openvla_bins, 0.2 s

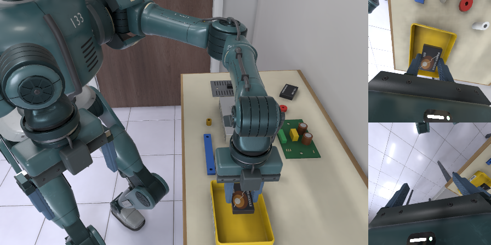R -167 103 463, 3 75 66, 67 -51 54, 110. L 116 148 576, 3 75 66, 100 -3 -1, 41. Base. Camera 1325, -3 -75 -66

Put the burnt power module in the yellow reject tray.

128 128 128 128 128 128 255 128 143 140 128 128 128 74 128 128 128
